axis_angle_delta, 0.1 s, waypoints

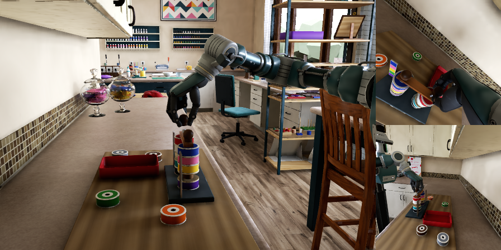R 570 -115 178, 0 0 -100, 94 34 0, 12, tips 15 33 124, 24 61 125, 6 59 125, -10 42 59, -22 41 54. Base. Camera 373 745 366, 21 -95 -22, -98 -21 0

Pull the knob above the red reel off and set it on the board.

position: 0.1 0.0 0.9; rotation: -0.22 0.87 0.43 0.1; gripper: 0.0; thumb: 0.2 1.6 -0.6; index: -0.2 -0.9 -0.3; middle: 0.0 -0.6 -0.3; ring: -0.1 0.1 -0.2; little: 0.0 0.1 -0.3
